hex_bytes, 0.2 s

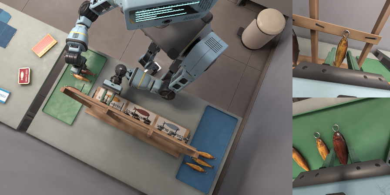R -408 1428 454, 0 100 0, 40 0 92, 40. L -235 1313 220, -42 1 -91, -91 0 42, 35. Base. Camera 1447, 0 98 19, 100 0 0

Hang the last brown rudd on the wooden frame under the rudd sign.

7DE8047238548367C7A7E7EE7FA80C800800800975800800800
